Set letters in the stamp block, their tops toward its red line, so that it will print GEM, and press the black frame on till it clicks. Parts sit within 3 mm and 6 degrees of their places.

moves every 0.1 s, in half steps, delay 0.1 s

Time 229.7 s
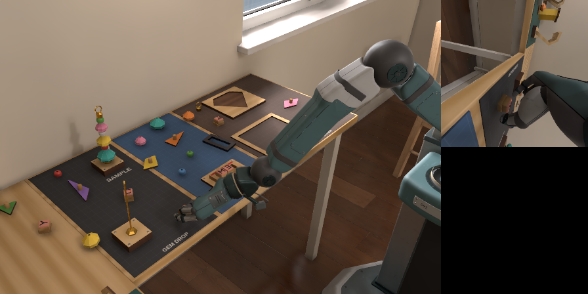C534 R478683456436557550439500421031t515515624i515578626m507544570e586585458

R524428498483510481500
R526464498483512479500
R522506500485510483500
R510522501491506489500
hold
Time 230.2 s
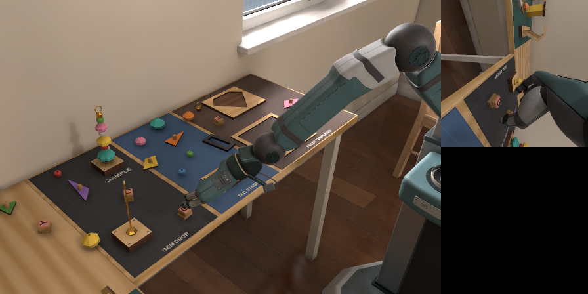C534 R484676455449572547432500427030t515515624i515578625m507543574e594577459

hold
R500500500500500500500
R500500500496502500500
R498498502480516497500
R494496504462530495500
R492496505446542492500
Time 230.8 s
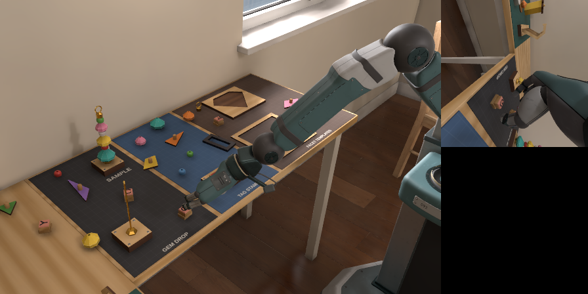C534 R484676455452575545429497430030t515515624i515578625m507543574e594577459

R492496505440550492500
R493496508436552492500
R493496508436554494500
R495498508438554494500
R495500508438554496500
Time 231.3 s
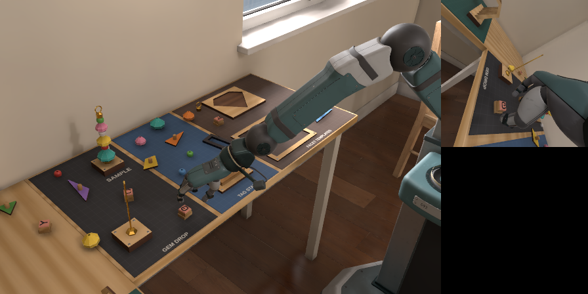C534 R483675455472595516406476474030t515515624i515578625m507543574e593577461

R495500510438554496500
R495500510438554496500
R497502508438554496500
R499502508438554496500
R499502508446548496500
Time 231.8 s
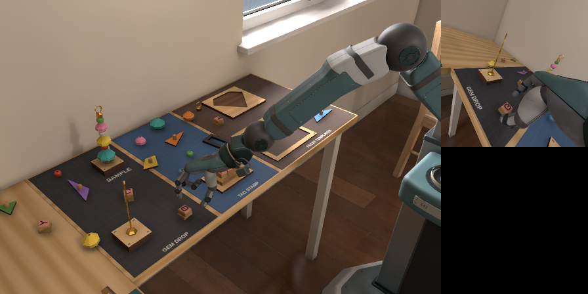C534 R482675456474593475407483533030t515515624i515578625m507543574e592578463

R499502508456540497500
R500502504474524498500
R500502502490510501500
R500500500
R500500500500500500500
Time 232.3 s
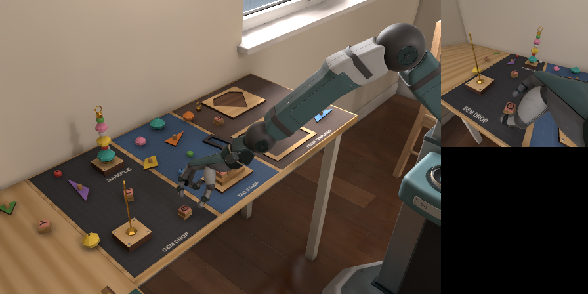C534 R481676456465582455421500562030t515515624i515578625m507543574e592578464

hold
hold
R488518505500502502500t500506500i500496500
R475536510498504502500
R479548511i500496500
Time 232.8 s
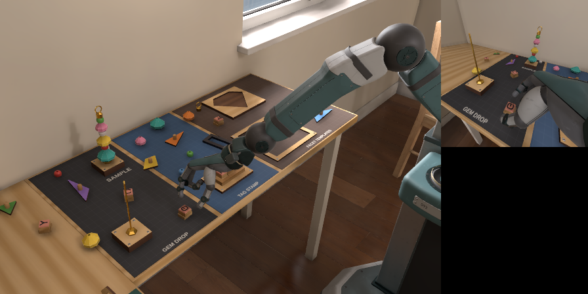C534 R480676457464582455421500562029t515516624i515577625m507543574e591579464

R490542505t500504500i500496500
R498524502t500503500
R498510502t500503500i500496500
Rt500503500i500497500
Rt500504500i500497500
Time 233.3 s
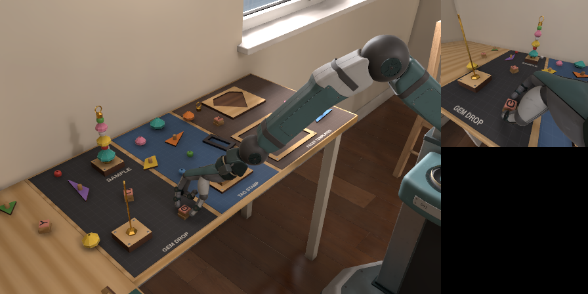C534 R477685458463581455422500563019t516523624i516571625m507543574e586585464

Ri499497500
Rt499504500i499497500
Rt500504500i500497500
R500500500502498498500i500496500
R498498498517484489500t500504500i500496500
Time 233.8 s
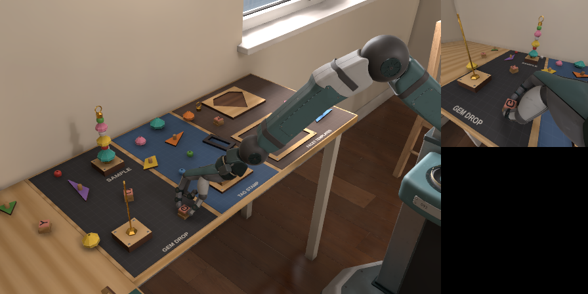C534 R477685458463581455422500563012t515528624i515567625m507543574e586585464

R494498498534466478500t500501500i500499500
R492498495546450473500t500503499i501498499m499500499
R494498496552440475500m500500497
R496498494553434482500t500504499i501496499
R497498492553430488500m500500497
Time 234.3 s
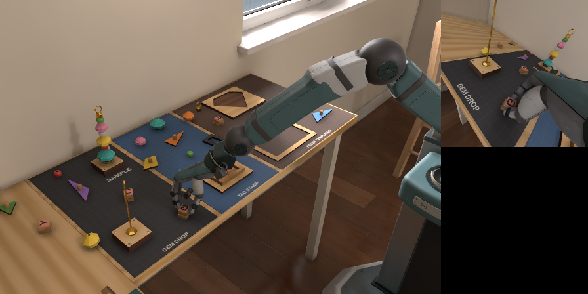C534 R477685458490596475406499535010t516529624i516566625m506544573e584587464

R499500492552430496500m500500497
R500500494552428504500
R504502494551430510500
R505504492553432516500
R506506494554434526500
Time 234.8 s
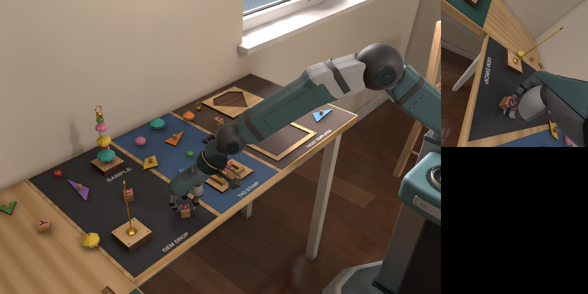C534 R477685458494598519404500472010t516530624i516565625m507544569e583588462

R508506497554440532500
R508506497548452533500
R506506496540464531500
R504506498523480520500
R502502500509492509500
